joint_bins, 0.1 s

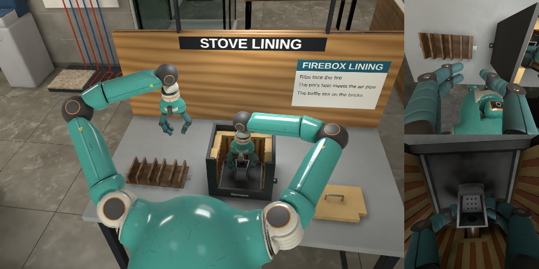R joints 118 59 -85 111 104 -82 -14, 443 -100 72, -1 0 -100, -1 100 0, 47, tips 0 -33 145, 12 30 146, -12 33 146. L joints 147 68 -92 102 -52 95 -25, 420 137 270, 0 -1 -100, 0 -100 1, 29, tips 0 23 145, 12 -23 147, -12 -22 146. Torso joints 426. Base. Camera -442 -158 1038, 73 17 -66, 17 -98 -7

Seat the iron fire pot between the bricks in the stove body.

128 128 128 128 128 128 128 108 128 128 128 128 129 128 128 128 128 128 128 128 128 128 128 128 58 128 128 128 128 128 128 128 128 128 128 128 128 128
